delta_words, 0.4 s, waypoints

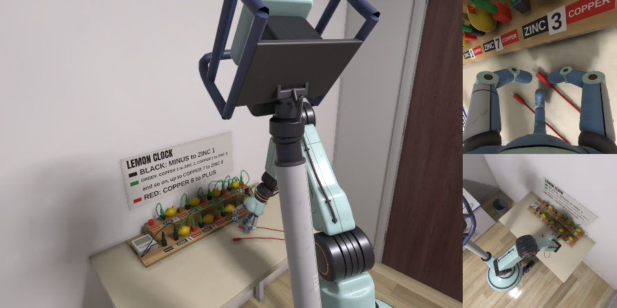R 15 680 996, -54 84 3, 84 54 -5, 29, tips 0 -22 132, 19 11 132, -19 11 132. Base. Camera 697, -1 34 94, 100 4 0

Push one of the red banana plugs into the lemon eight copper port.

R left 4 down 17 away 1 tipaway 0 close 1t500500500i500500500m500500500
